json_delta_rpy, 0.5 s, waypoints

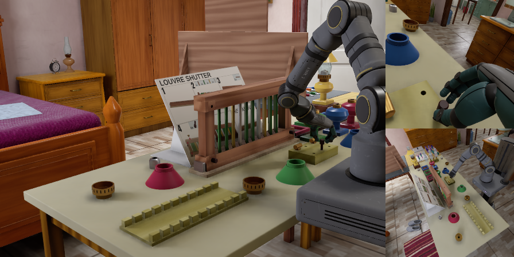R 352 -318 69, 20 -42 -88, -90 -43 0, 18, tips 12 24 105, 20 55 105, 6 55 105. Base. Camera -262 1008 479, 64 -72 -25, -75 -66 -3

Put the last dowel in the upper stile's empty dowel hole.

{"arm": {"position": {"x": -0.2, "y": 0.2, "z": -2.9}, "rotation": {"roll": 0.0, "pitch": 0.0, "yaw": 0.1}, "grip": 0.00, "thumb": {"thumb_x": 0.0, "thumb_y": 7.0, "thumb_z": 0.0}, "index": {"index_x": 0.0, "index_y": -5.0, "index_z": 0.0}, "middle": {"middle_x": 0.0, "middle_y": -5.0, "middle_z": 0.0}}, "base": {"forward": 0.2, "left": 0.0, "turn_left": 0.0}}
